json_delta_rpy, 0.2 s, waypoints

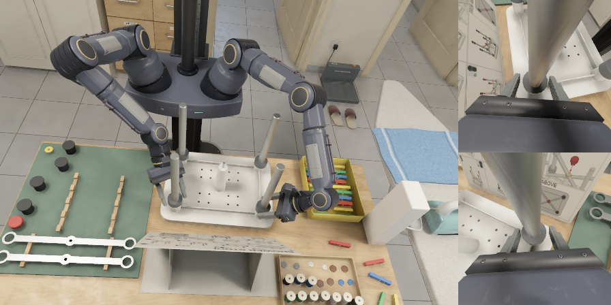R 542 3 83, 61 34 -71, 49 -87 0, 60. L 555 306 84, -20 -68 -71, -96 28 0, 60. Base. Camera 1086 65 1061, -61 10 -79, 0 99 13

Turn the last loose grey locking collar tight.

{"right": {"position": {"x": 0.5, "y": 1.0, "z": 1.1}, "rotation": {"roll": 0.4, "pitch": -0.5, "yaw": 7.0}}, "left": {"position": {"x": -0.7, "y": 0.0, "z": -1.0}, "rotation": {"roll": -0.1, "pitch": -0.4, "yaw": 5.5}}, "base": {"forward": 0.2, "left": 0.0, "turn_left": 0.0}}
